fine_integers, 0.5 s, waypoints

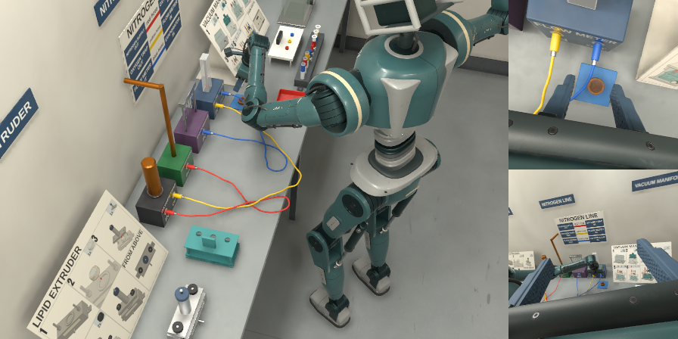R 262 -333 658, 64 76 -7, 76 -64 3, 110. L 589 145 113, 30 21 -93, 58 -81 1, 48. Base. Camera -687 1049 1497, 51 -39 -77, -61 -79 -1
26163,-33304,65773,-17701,-8487,-16692,11000,58888,14522,11326,-28406,-9184,-5397,4799,0,0,0

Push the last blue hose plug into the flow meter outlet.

26195,-33307,65750,-17707,-8477,-16689,11000,53962,11000,19242,-28389,-9214,-5413,4799,-7,-8,1
